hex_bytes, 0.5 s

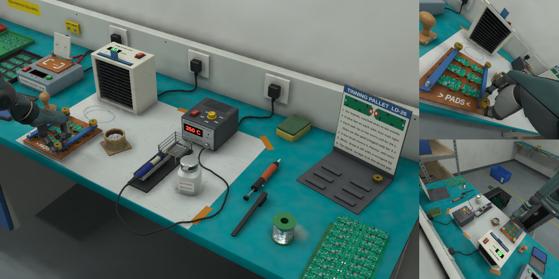R -422 868 1150, 0 100 0, 82 0 58, 6, tips 5 32 124, 24 61 125, 7 45 71. Base. Camera 917, 0 60 80, 100 0 0

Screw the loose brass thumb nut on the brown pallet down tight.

800800800800800800FFF81877D8197C2893822800800800800800800
